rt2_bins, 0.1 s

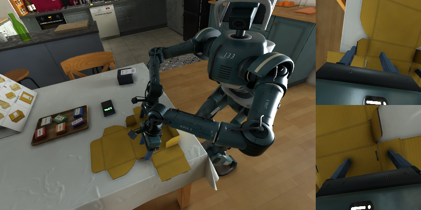R 548 8 777, 40 0 -92, 1 -100 0, 110. L 599 195 820, 36 -6 -93, -1 -100 6, 69. Base. Camera 625 580 1392, -21 -73 -66, -93 35 -9

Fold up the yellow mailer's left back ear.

0 128 128 128 128 128 128 0 131 122 129 127 135 128 95 128 128 128
